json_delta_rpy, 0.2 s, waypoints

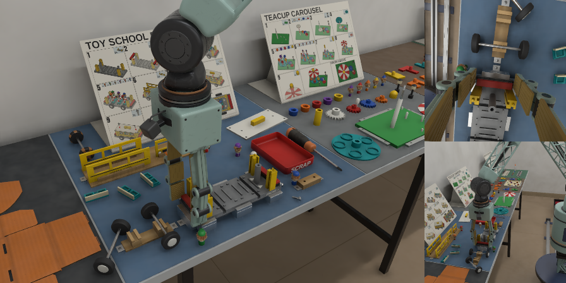R 595 -549 55, 0 0 -100, 3 -100 0, 79. Base. Camera 860 -19 579, -44 -72 -54, -86 51 2

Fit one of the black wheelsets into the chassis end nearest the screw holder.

{"arm": {"position": {"x": 4.0, "y": -0.1, "z": 8.0}, "grip": 0.68}}
